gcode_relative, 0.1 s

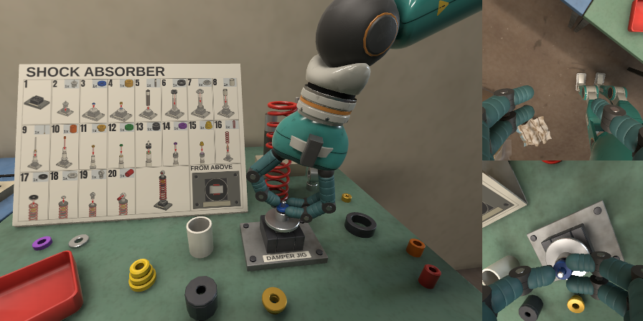R 358 -271 70, 20 12 -97, -77 -60 -23, 9, tips 0 -15 129, 12 11 130, -12 11 130. L 319 301 311, 0 0 -100, 0 -100 0, 60, tips 0 39 145, 12 -38 146, -12 -38 146. Base. Head -38 25. Camera 181 -56 276, 72 -56 -42, -61 -79 0

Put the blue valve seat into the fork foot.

T1 G91 G1 X-0.1 Y-0.1 Z2.3 A0.0 B0.0 C0.0 S16.6
T1 M100 (thumb) 0.0 -1.5 -0.3
T1 M100 (index) 0.0 2.5 0.3
T1 M100 (middle) 0.0 2.1 0.0
T2 G91 G1 X0.0 Y0.0 Z0.0 A0.0 B0.0 C0.0 S60.0
